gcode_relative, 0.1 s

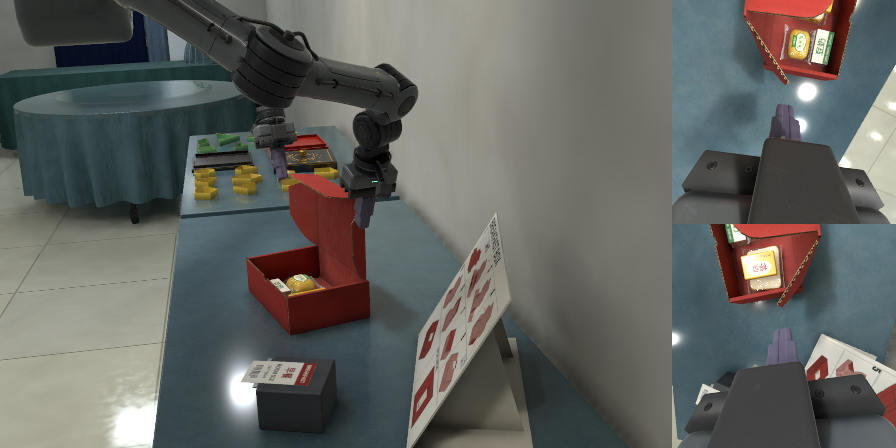R 479 -122 1034, -6 37 -93, 98 18 0, 0. L 397 317 1034, 6 -37 -93, -98 -17 0, 0. Base. Camera 107 -1515 1479, 21 93 -30, 97 -24 -4

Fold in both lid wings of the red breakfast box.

T1 G91 G1 X0.1 Y0.2 Z-9.2
T2 G91 G1 X0.1 Y0.0 Z-8.7
